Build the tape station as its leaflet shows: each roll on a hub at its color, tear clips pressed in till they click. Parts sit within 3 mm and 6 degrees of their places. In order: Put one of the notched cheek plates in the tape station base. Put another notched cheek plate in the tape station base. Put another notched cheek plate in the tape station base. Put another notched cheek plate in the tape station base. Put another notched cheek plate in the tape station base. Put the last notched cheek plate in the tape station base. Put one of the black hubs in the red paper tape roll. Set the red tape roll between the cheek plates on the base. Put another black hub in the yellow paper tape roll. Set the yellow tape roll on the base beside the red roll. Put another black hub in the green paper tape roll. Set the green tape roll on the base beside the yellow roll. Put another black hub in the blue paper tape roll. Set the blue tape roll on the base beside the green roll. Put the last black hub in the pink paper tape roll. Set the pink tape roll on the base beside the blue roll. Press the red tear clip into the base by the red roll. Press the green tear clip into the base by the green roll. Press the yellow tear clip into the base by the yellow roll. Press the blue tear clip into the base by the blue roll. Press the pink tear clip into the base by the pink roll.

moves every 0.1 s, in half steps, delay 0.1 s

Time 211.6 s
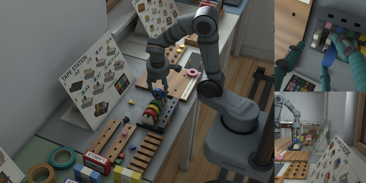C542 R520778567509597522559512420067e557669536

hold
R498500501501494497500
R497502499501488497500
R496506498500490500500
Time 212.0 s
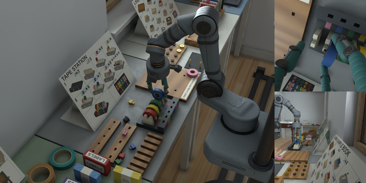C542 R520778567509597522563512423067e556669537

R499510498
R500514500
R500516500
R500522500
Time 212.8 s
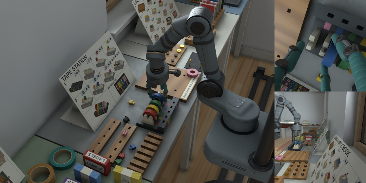C542 R520787567509597523564512424067e550670538

R500514500
hold
hold
hold
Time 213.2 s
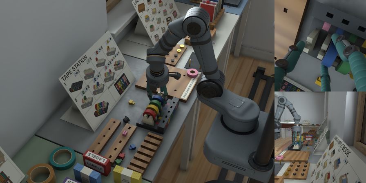C542 R520789567509597523564512424067e549671539

hold
hold
R501500502500500500510
R501500502500500500508
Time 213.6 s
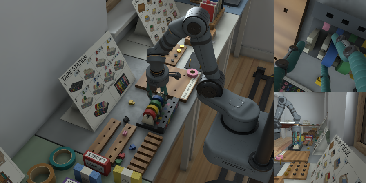C542 R520788567509597523564512424068e549671539

R501500502
R501496502
R498478501
R496458498500502500466
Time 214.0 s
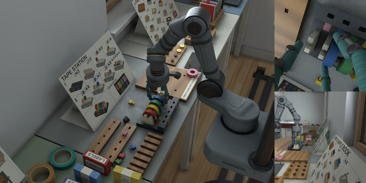C542 R520786567509597522564512424075e551670539

R479446488495506503500
R458448475490512507500
R435470462482520510500
R421492453479524512500
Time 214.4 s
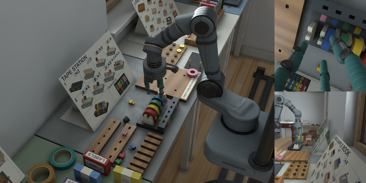C542 R511776562505599514556509418047e553669537

R416502449478526513500
R415504447477526516500
R416512449477524516500
R419528454479524515500
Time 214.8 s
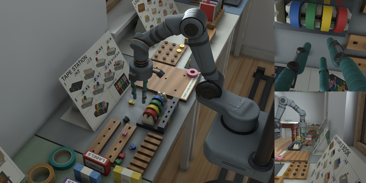C542 R493777550497600497539499408041e543672538

R436558464484520511500
R456578475490512510500
R478574486493506507500
R495556496
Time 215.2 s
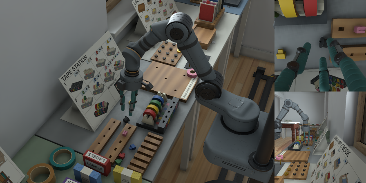C542 R483792544491599489529492405041e531678541

R501530502499502503500
hold
hold
hold
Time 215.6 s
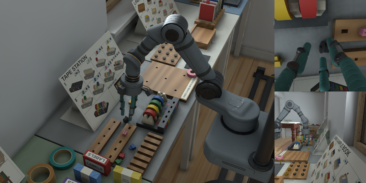C542 R483796545490599489528492404041e530680542

R497508499
R497514499
R500518500
R500518500
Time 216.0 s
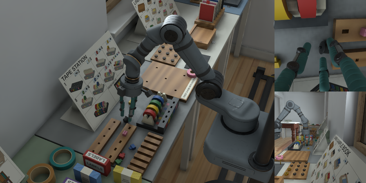C542 R483799545490599489528492404041e528681542

R499514498
R498510497
R498504497501500502500
hold
